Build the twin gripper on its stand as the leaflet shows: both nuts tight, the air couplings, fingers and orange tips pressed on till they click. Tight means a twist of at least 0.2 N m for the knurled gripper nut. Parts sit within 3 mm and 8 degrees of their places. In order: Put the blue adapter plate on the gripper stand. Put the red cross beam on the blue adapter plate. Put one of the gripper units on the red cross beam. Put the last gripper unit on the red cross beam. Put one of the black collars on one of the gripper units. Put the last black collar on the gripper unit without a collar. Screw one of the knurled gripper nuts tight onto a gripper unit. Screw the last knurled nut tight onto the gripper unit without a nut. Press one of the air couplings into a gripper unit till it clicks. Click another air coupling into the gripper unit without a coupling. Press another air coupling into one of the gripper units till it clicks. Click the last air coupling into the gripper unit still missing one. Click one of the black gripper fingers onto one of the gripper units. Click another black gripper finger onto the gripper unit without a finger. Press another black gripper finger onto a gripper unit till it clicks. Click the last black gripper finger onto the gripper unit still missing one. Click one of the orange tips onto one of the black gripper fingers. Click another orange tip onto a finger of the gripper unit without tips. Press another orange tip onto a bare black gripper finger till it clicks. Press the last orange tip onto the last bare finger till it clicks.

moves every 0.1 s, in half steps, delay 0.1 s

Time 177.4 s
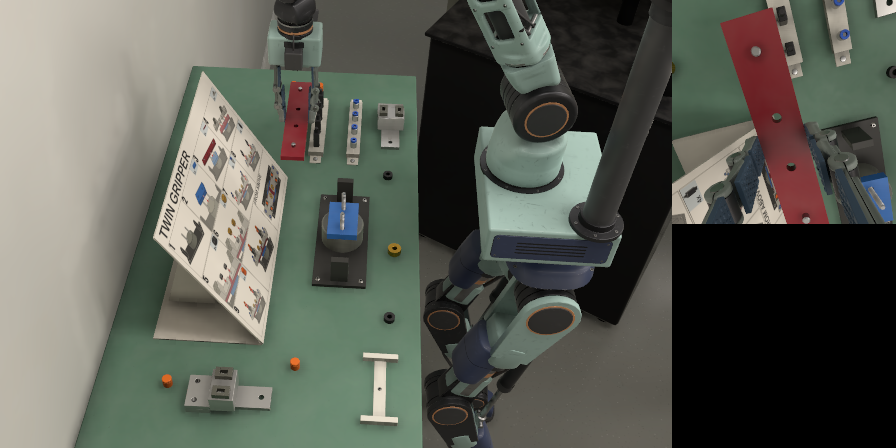C547 R487741549499600499600501494043e549621513

R511490397
R509496401498502499500
R507508411498502499500
R504520427498502499500
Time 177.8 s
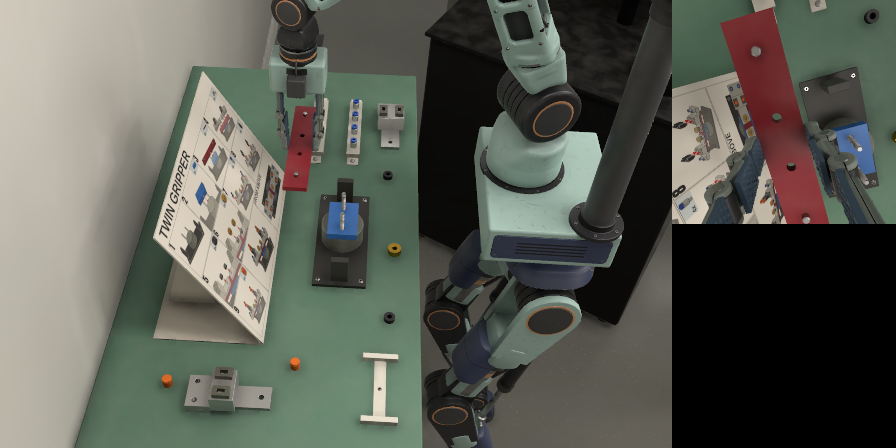C547 R489741527500600499600500491043e556618507

R503530453498502499500
R502534477
R501522494
R500506500
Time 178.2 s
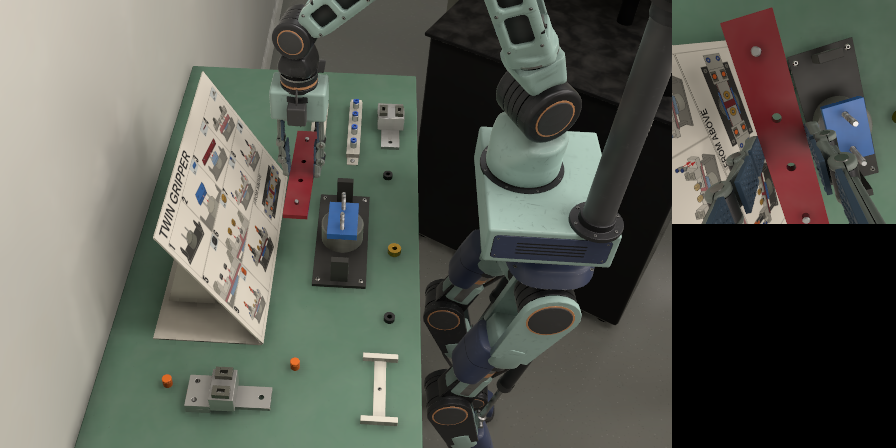C547 R490747521501600498600499490043e553620504

hold
hold
R516500489
R534502478
